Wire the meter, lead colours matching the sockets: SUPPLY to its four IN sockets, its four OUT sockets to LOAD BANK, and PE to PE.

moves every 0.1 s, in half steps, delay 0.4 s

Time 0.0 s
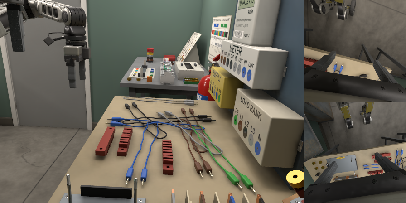C519 R436515350500600500498500600110e416472281 L437552449500600500498500600110e380489492

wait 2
L500500503
L499498506500498500500
L496496508500494497500
L495496511500492497500e483506507
L495496513499492496500e479502505
L494496516498492497500e477506506
L493494517498490497500e475516510
L491496519499488496500e475520510
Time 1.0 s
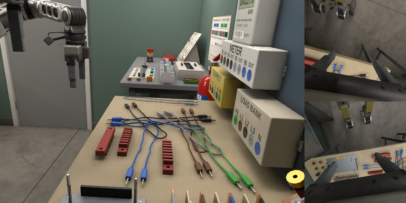C519 R436515350500600500498500600110e416472281 L437552450501600500495500600110e379490493

L489496515498488494500e475524510
L489498513497488495500e474524511
L491498511495486496500e475524510
L491500509494488495500e477530509
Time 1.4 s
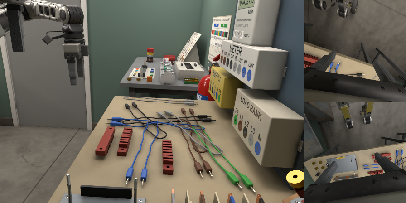C519 R436515350500600500498500600110e416472281 L435551453504600499489501599110e374492494

L492502503494490495500e481538511
L494502499494490495500e487540509
L497502492493492493500
L498502487493494493500
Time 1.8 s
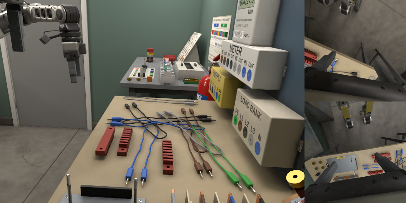C519 R436515350500600500498500600110e416472281 L433550456508600497479505598110e368497497

L502502482493496493500e503540505
L504502478494498495500e512542504
L508500473493500493500e520542501
L509498467494502492500e526542501
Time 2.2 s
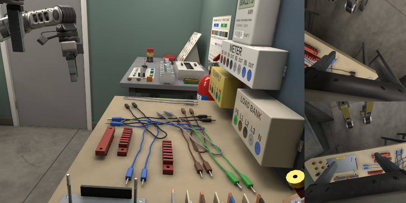C519 R436515350500600500498500600110e416472281 L432551456513599492473511596110e365507499

Re500496500 L511494463497504492500e532536497
L511490460497506492500e539524497
L513488459499508491500e544526493
L513486459502508489500e547520491
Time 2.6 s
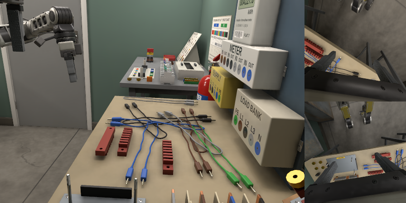C519 R436515350500600500498500600110e416472281 L433551451518597487472518594110e367516500

L513484459505508489500e549506490
L511482460505510489500e546500489
L511482463506510491500e547492486
L509480467507508490500e544492489
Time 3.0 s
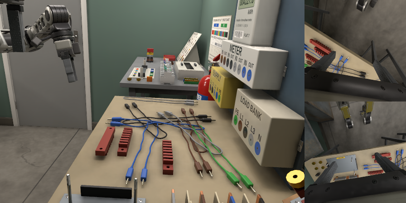C519 R436515350500600500498500600110e415472281 L435549443524596485477521595110e375523499

L508478470509508489500e541486488
L506480474512508489500e541480486
L506482474512508489500e538476485
L504482478510506490500e532476487
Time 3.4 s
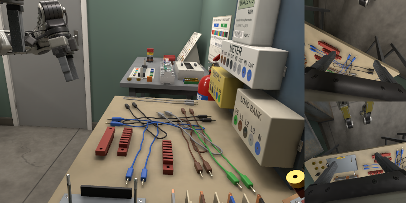C519 R436515350500600500498500600110e416472281 L438546434530595487485518597110e386523497

Re500496500 L504482482510504490500e525476487
L504484485509504491500e522478489
L504486488509504491500e519480489
L503488490509504491500e514482492
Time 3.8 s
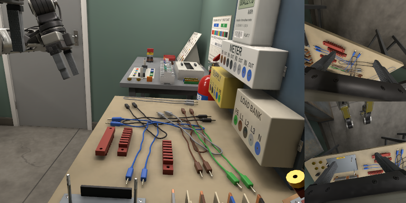C519 R436515350500600500498500600110e415472282 L439541428537593493492511599110e395519493

L501490492507502493500e511484495
L501492494505502497500e508486494
L500496497503502498500
hold
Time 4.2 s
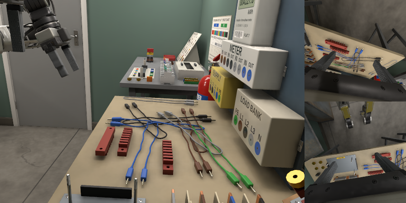C519 R436515350500600500498500600110e415471281 L440538424543590498496504600110e400514491

L500498500
hold
hold
hold
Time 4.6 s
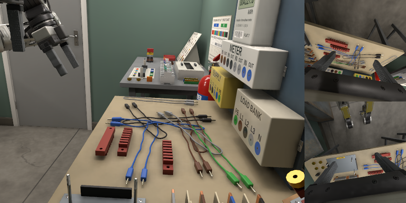C519 R436515350500600500498500600110e415472281 L440536423547588501497500600110e402511489

B500500502
B501500510
B501500520
B502500531
B502500541
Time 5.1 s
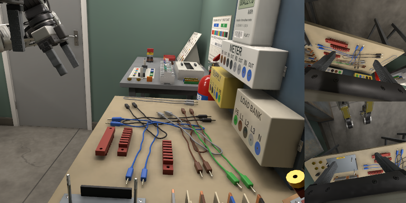C519 R436515350500600500498500600110e415472281 L440536423547588501498500600110e402511489

R501500502 B503500550
L498500501500498500500 B503500558
B504500565
R498500501 B504500570
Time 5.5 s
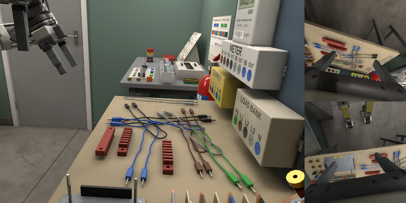C519 R438515354500600500492500600110e421472285 L438536428547588504492500600110e396511492

B504501574
B504501578
L498500501 B504500579
B504500579
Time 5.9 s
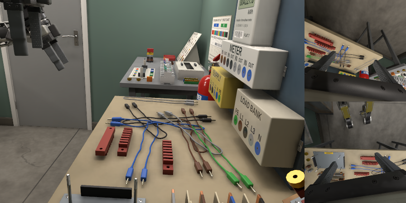C519 R441515369500600500475500597110e436472298 L428536442545588512474500597110e375511497

B505500577
B505500574
B504500570
B503501564
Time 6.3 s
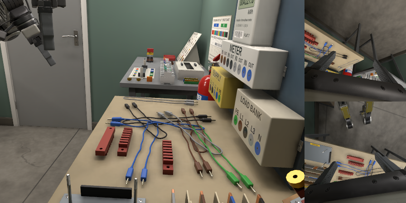C519 R440515388500600500456500590110e452471320 L413536456542588521455500589110e347511499

L500500500 B503501557
B503500548
B502500539
R502500499 L502500499 B501500530
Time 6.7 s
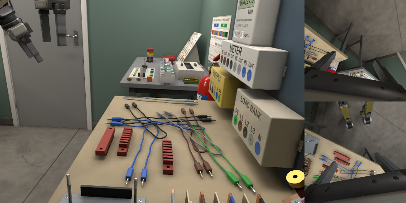C519 R435515409500600500435500576110e462471343 L391536468535588531434500575110e319511495

B501500520
R502500499 L502500499 B501500509
B505500502
B514500500
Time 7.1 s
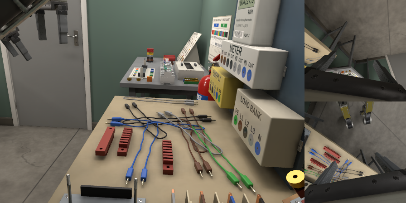C519 R429515421500600500424500565110e466471360 L377536473530588536423500564110e302511488

B526500500
L503502505500502500500 B537500501
L502502503 B547500502
B555500502
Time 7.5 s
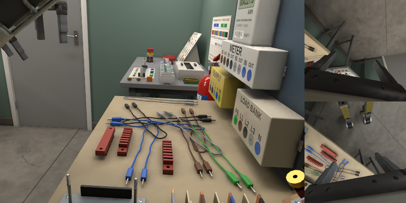C519 R428515424500600500421500562110e467472365 L374536474529588537421500561110e298511487

B560500502
B564500502
B565500502
B564500502
